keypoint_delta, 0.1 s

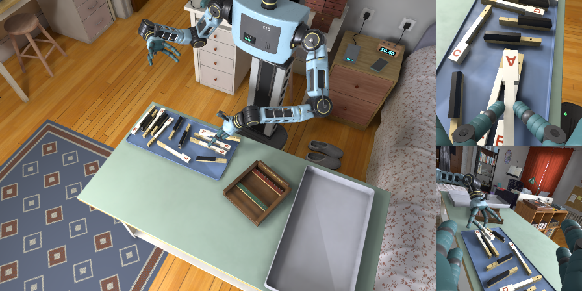R -245 953 1105, 48 7 -88, -83 -29 -47, 112, tips 19 -66 131, 19 66 131, -19 66 131, -19 -66 131. L -13 1149 835, -68 72 15, 22 0 98, 112, tips 19 88 119, 19 -88 119, -19 -12 133, -19 12 132. Base. Camera 1254, 0 83 55, 100 0 0

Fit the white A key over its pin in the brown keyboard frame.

R500500500500500500500500500 L540499453469499470522499463t500501500i500500500m500513495r500486495
